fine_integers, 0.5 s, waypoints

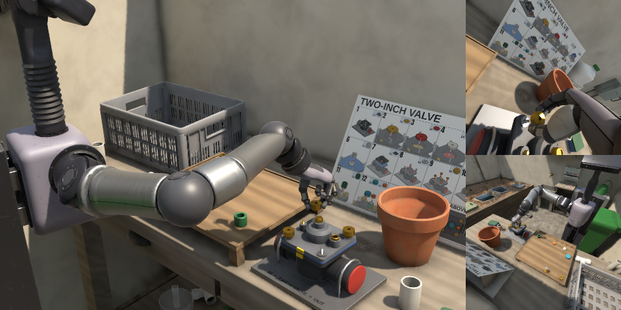R 517 -319 150, 0 0 -100, 95 -30 0, 19, tips 13 22 104, 19 53 105, 5 54 105, -9 36 47. Base. Camera -179 -1133 768, 47 78 -42, 85 -53 -4
51664,-31935,15016,-25353,-18537,8,1915,1277,2165,10434,1943,5304,10472,549,5376,10476,-906,3592,4673,0,0,0

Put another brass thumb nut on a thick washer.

51669,-31907,14135,-25354,-18540,-10,445,1371,3453,10121,1857,4760,10300,523,4713,10198,-909,3594,4666,-2,1,-3
